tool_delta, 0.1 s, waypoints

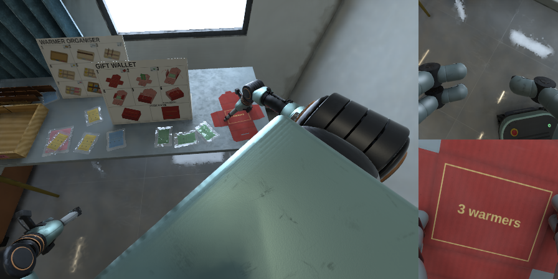R 152 751 598, -13 96 25, 86 -2 51, 126, tips 0 -75 145, 12 74 147, -12 75 146. L -468 614 68, -29 82 49, 86 0 51, 40, tips 0 29 130, 12 -28 131, -12 -28 131. Base. Camera 1548, 0 87 50, 100 0 0

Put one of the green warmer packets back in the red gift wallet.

R498497502501500496500t500502500i500500500m500496502 L500500500500500500501t500500500i500500500m500500500 B500500500
